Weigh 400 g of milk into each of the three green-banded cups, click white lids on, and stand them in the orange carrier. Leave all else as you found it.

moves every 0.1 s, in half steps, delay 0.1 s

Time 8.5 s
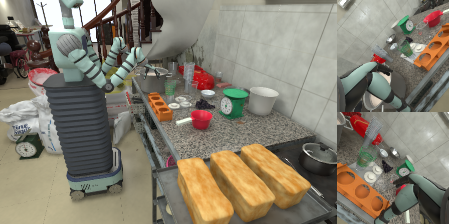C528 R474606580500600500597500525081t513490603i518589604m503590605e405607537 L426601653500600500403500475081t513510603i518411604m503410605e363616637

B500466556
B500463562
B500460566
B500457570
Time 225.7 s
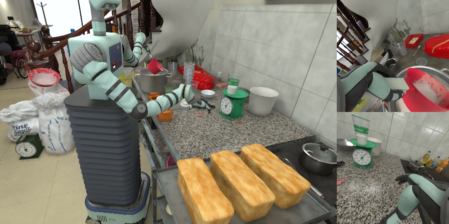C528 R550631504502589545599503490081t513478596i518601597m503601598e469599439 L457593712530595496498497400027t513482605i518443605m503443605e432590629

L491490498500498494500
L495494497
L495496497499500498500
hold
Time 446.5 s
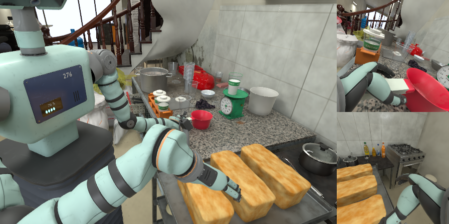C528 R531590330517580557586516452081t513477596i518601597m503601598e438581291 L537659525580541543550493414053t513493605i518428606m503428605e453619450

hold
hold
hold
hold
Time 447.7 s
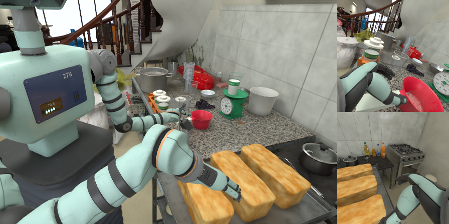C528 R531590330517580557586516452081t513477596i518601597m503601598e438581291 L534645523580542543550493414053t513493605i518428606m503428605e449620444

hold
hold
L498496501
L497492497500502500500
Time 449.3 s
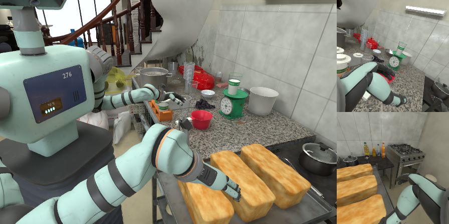C528 R530590330517580557586516452081t513477596i518601597m503601598e439581291 L523610489586542469469493405053t513494605i518428606m503428605e406609478

hold
hold
hold
hold
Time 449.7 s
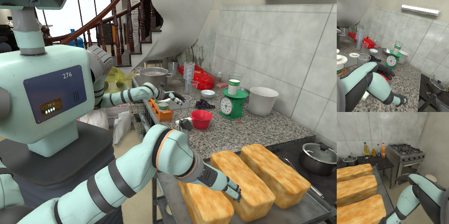C528 R531590330517580557586516452081t513477596i518601597m503601598e439581291 L523609487584542466466493406053t513494605i518428606m503428605e406608480

B500501502
B499504508
B499509516
B498513525
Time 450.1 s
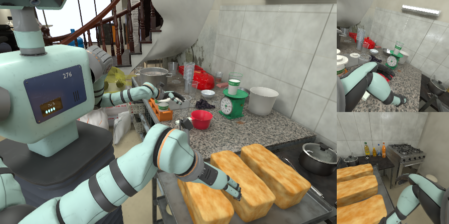C528 R531590332517580557587516453081t513477596i518601597m503601598e440581292 L522609489585542467467494406053t513494605i518428606m503428605e405608481

B497517534
B497522542
B496526548
B495529555
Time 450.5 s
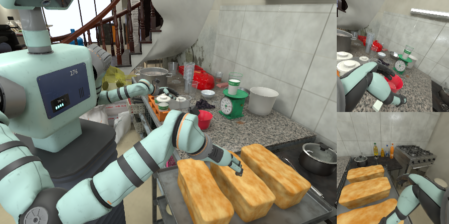C528 R538590352511580559591516462081t513477596i518601597m503601598e451581304 L513608508588542476476494403053t513494605i518428606m503428605e398608488

B494532562
B493535567
B493538571
B493539575
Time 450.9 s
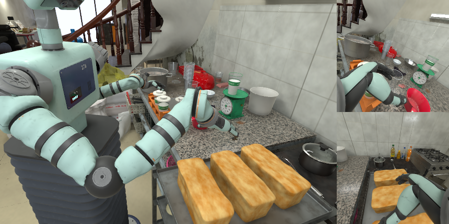C528 R546590392500580560597516480081t513477596i518601597m503601598e469581328 L492609540591542493495494400053t513494605i518428606m503428605e382608499

B492540578
B491542580
B491542580
B492542580
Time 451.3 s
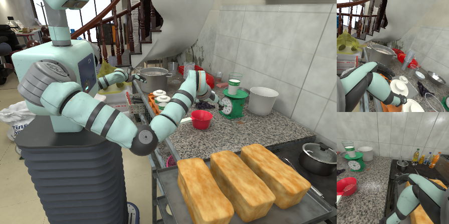C528 R545590445485580558599516503081t513477596i518601597m503601598e485581364 L457609575590542514519493402053t513494605i518428606m503428605e360608509

B492541579
B492540577
B493538573
B493536569
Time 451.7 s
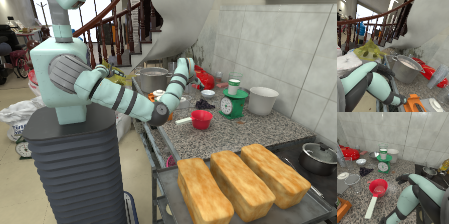C528 R530590496472580552595516527081t513477596i518601597m503601598e492581403 L413609602584542536542493409053t513494605i518428606m503428605e335608513

B493534565
B494531559
B495528553
B496524546
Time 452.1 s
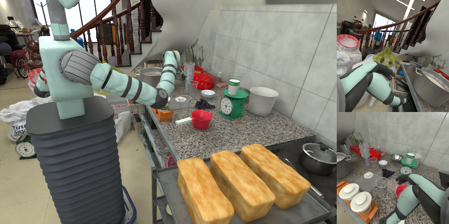C528 R509590534462580546588516546081t513477596i518601597m503601598e491581436 L373609614575541552559493420053t513494605i518428606m503428605e315608512

B497520538
B498516530
B498511521
B499507513
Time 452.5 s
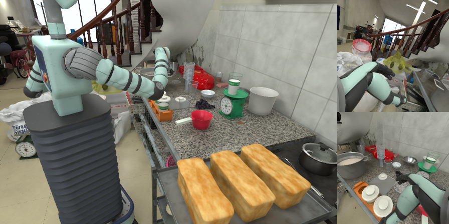C528 R492590555457580541581516556081t513477596i518601597m503601598e487581455 L348609618568541561569493428053t513494605i518428606m503428605e303608510

B500503506
B504500507
B511499517
B518499529
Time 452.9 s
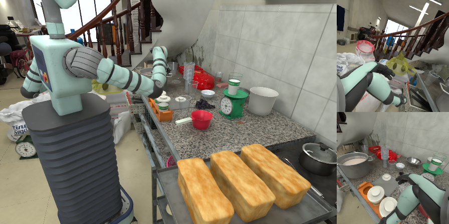C528 R488590560455580540580515559081t513477596i518601597m503601598e486581460 L342609618566541563571493430053t513494605i518428606m503428605e301608509

B524500540
B531501550
B536501558
B540501565
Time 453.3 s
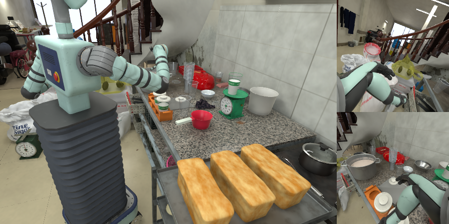C528 R485589579451580534572515568081t513477596i518601597m503601598e494581480 L333608619558541570579494439053t513494605i518428606m503428605e304608506

B543501571
B545501574
B546502576
B546502576
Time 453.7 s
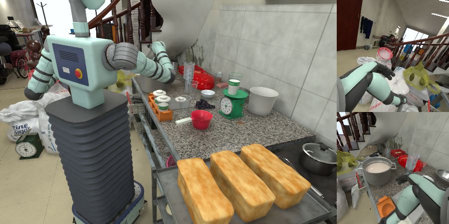C528 R473590612445580523556516581081t513477596i518601597m503601598e502581517 L315609619542541581590494457053t513494605i518428606m503428605e312608502

B545501574
B542501569
B539501563
B534501556
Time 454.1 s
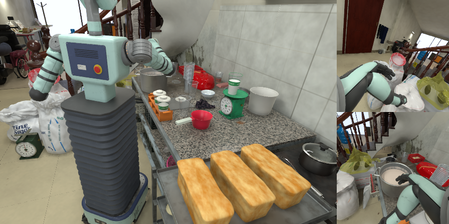C528 R452590643441580509536516592081t513477596i518601597m503601598e502581557 L297609615522542588597494478053t513494605i518428606m503428605e320608499

B529501547
B523500537
B515500526
B508500514
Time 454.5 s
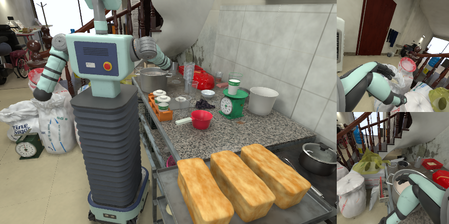C528 R434590661440580500522516596081t513477596i518601597m503601598e497581583 L286609610509542590600493493053t513494605i518428606m503428605e325608498

hold
hold
hold
hold
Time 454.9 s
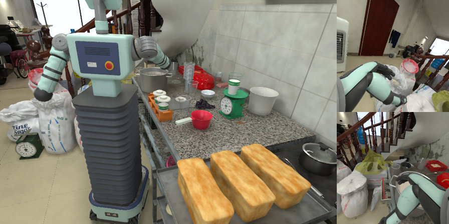C528 R431590663440580499520515597081t513477596i518601597m503601598e496581587 L284609608507541591600493496053t513494605i518428606m503428605e326608498

hold
hold
hold
hold
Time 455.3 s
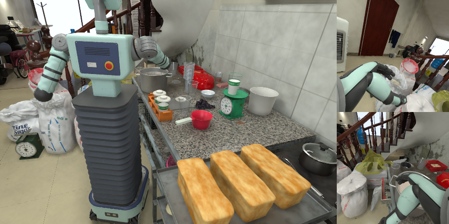C528 R431590663440580499520516597081t513477596i518601597m503601598e496581587 L284609608507541591600493496053t513494605i518428606m503428605e326608499

hold
R511480493500502500500t500499499i500501499m500501498
R526466489499504498500
R559470474497508495500m500501499
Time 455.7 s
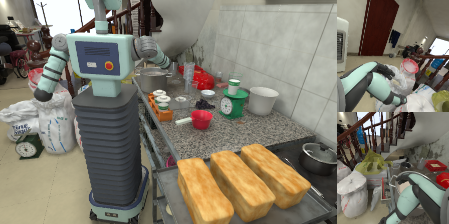C528 R432588663440580500520516597081t513477596i518601597m503601598e497580587 L284609608507541591600493496053t513494605i518428606m503428605e326608499

R593482459496512493500m500501500
R609486452495514491500
R615488451493516489500
R615490451493516489500
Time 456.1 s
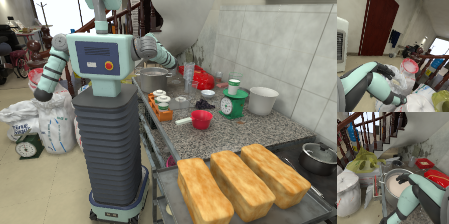C528 R450584656445583503530516594081t512477596i518602596m503603597e510578581 L284609608507541591600493496053t513494605i518428606m503428605e326608499

R613490451493516489500e570484446
R611488452493516489500e565482441
R611488452493516489500e564476437
R611490452493516489500
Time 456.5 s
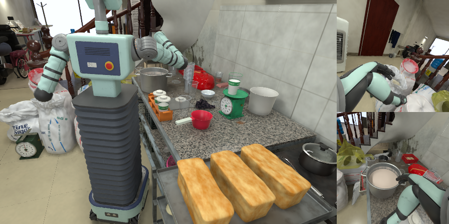C528 R475582645452587506543517589081t512477595i518602596m503603597e526575569 L284609608507541591600493496053t513494605i518428606m503428605e326608499

R611492452493514489500
R613490451493514489500e547472429
R613492451493516489500e541474429
R611496452493518489500e535470431
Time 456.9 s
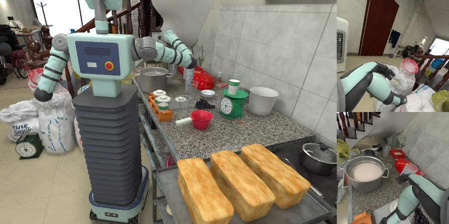C528 R500581635459591508554517582081t512477595i518602596m503603597e538569554 L284609608507541591600494496053t513494605i518428606m503428605e326608499

R611496452493518489500e529474430
R611496452493516489500e523476432
R611500452493516489500e518480435
R611500452493516489500e513484441
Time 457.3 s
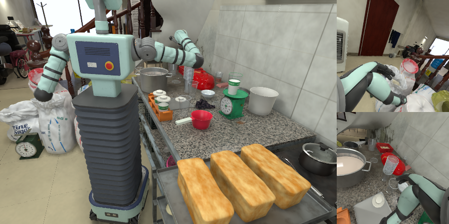C528 R525580625467594508565516574081t512477595i518602596m503603597e545564538 L284609608507541591600494496053t513494605i518428606m503428605e326608499

R611500452495516489500e508488446
R611504452494516487500e504494453
R609506452493518488500e502498460
R609506452493518489500e500502469
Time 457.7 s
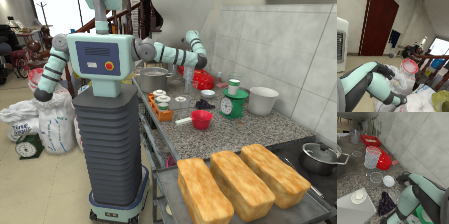C528 R550581615475596508575514565081t512477595i518602596m503603597e547562526 L284608608507541591600494496053t513494605i518428606m503428605e326608499

R612506454495516489500e500504475
R611510452493516488500e499504480
R609510452493518488500e499504488
R609510452495518489500
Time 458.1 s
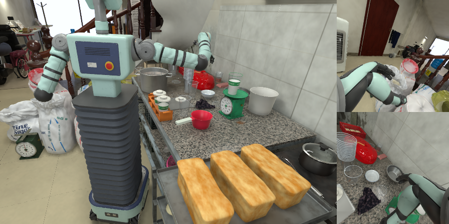C528 R575583604483598506583511555081t512477595i518602596m503603597e547562520 L284609608507541591600494496053t513494605i518428606m503428605e326608499

R609512450495518489500
R609510452493516488500
R609510452493516488500
R607510453494516487500
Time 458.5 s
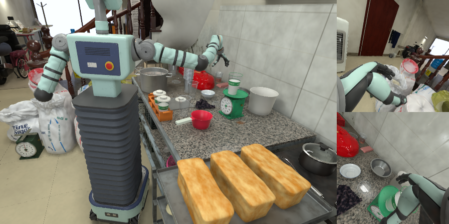C528 R599586594490599504590507544081t512477595i518602596m503603597e547562520 L284608608507541591600494496053t513494605i518428606m503428605e326608499

R600510457494516487500
R579506464495514489500
R555502475495510491500
R527500486
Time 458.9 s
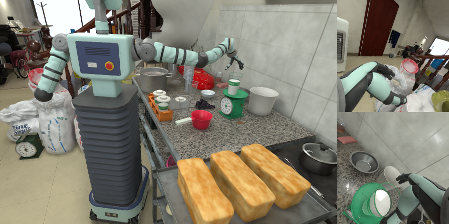C528 R621588585497600501594502533081t512477595i518602596m503603597e548559527 L284608608507541591600494496053t513494605i518428606m503428605e326608499

hold
hold
hold
hold
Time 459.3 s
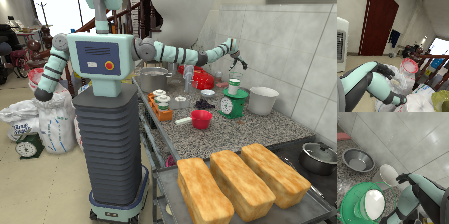C528 R625589583500600500595500531081t512477595i518602596m503603597e548558528 L284608608507541591600494496053t513494605i518428606m503428605e326608499

hold
hold
R496496501
R495496503
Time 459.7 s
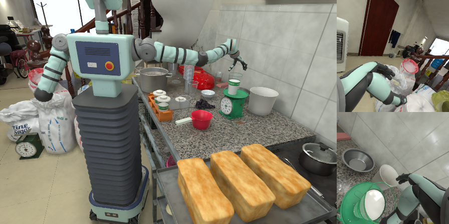C528 R625589583500600500595500531081t512477595i518602596m503603597e548558528 L284608608507541591600494496053t513494605i518428606m503428605e326608499

hold
R496496501
hold
hold
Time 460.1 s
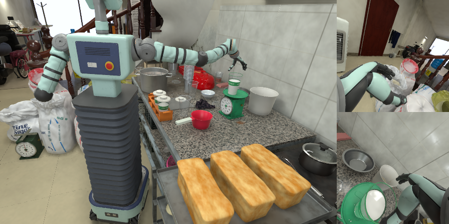C528 R624589583500600500595500531081t512477595i518602596m503603597e548559528 L284608608507541591600494496053t513494605i518428606m503428605e326608499

R496516501
R497538503
R497542503502500499500
R499536502
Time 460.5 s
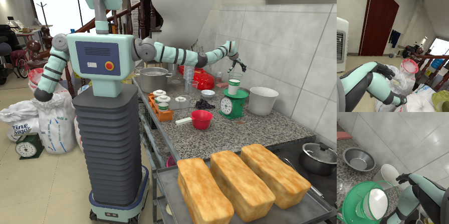C528 R624594584500600500595500531081t512477595i518602596m503603597e547561528 L284608608507541591600494496053t513494605i518428606m503428605e326608499

R498520501
hold
hold
hold
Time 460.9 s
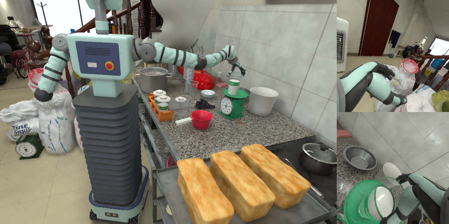C528 R624599584500600501595500531081t512477595i518602596m503603597e547563528 L284608608507541591600494496053t513494605i518428606m503428605e326608499

hold
Rt501502502i500499501m500497502
Rt501508505i500493505m500492505
Rt500512507i500489507m500488507
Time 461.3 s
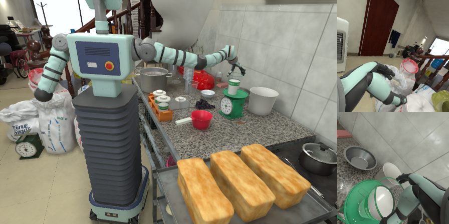C528 R624599584500600501595500531081t512477596i518602596m503602597e547563528 L284608608507541591600494496053t513494605i518428606m503428605e326608499

Ri500488507m500488506
Ri500488506m500488504
Rt500496498i500501500m500489502
Rt500491495i500501499m500495501
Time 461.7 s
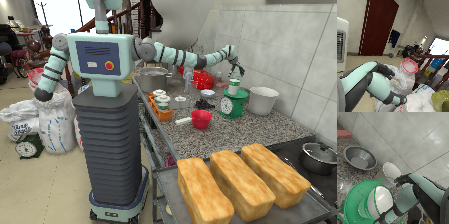C528 R624599584500600501595500531081t512486601i518595602m503589605e547563528 L284608608507541591600494496053t513494605i518428606m503428605e326608499

Rt500509503i499492503m500500501
Rt500520506i499488504m500497500
Rt501527507i499485504m500495500
hold
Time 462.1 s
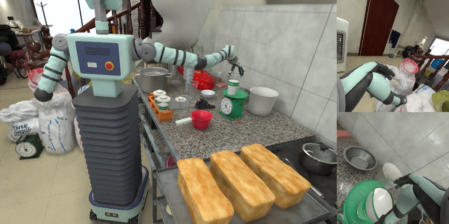C528 R624599584500600501595500531081t512483600i518592603m503585606e547563528 L284608608507541591600494496053t513494605i518428606m503428605e326608499

Ri500486503
Ri500487503
Ri500488503
hold
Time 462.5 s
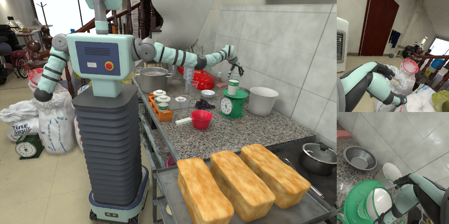C528 R624599584500600501595500531081t512487602i518590604m503583605e547563528 L284608608507541591600494496053t513494605i518428606m503428605e326608499

hold
hold
Rt500518504m500497501
hold
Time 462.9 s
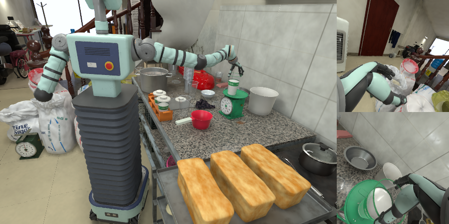C528 R624599584500600501595500531081t512488603i518590604m503583605e547563528 L284609608507541591600494496053t513494605i518428606m503428605e326608499

hold
hold
hold
hold
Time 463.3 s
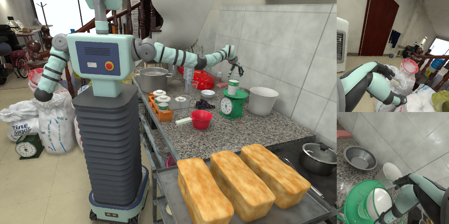C528 R624599584500600501595500531081t511487602i518589604m503581606e547563528 L284608608507541591600494496053t513494605i518428606m503428605e326608499

hold
Rt502519504i499489502
hold
hold
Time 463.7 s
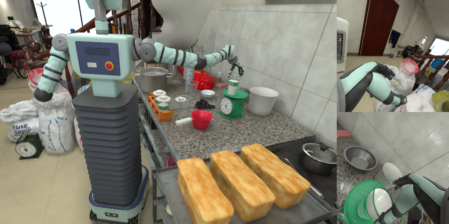C528 R624599584500600501595500531081t511487602i518589604m503581606e547563528 L284608608507541591600494496053t513494605i518428606m503428605e326608499

hold
hold
hold
hold
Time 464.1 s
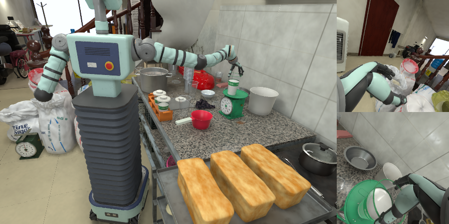C528 R624599584500600501595500531081t512488602i518588604m503581606e547563528 L284608608507541591600494496053t513494605i518428606m503428605e326608499

hold
Rt503517504
hold
hold
